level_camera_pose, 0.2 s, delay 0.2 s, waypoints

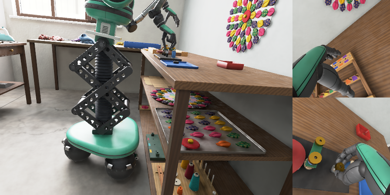R 144 34 1186, 0 100 1, 99 0 -16, 17, tips 15 32 124, 25 61 125, 6 65 125, -10 40 62, -21 39 57. L 198 -135 1588, 0 100 0, -100 0 -10, 96, tips 15 12 123, 21 -106 124, 4 -106 125, -13 -107 122, -28 -104 102. Base. Camera 916, 3 31 95, 100 -9 0
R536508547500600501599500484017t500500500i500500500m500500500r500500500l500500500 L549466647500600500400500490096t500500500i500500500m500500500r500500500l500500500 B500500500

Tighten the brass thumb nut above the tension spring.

R536508547500600501591500458001t505529488i497487496m500485494r500501496l500500497
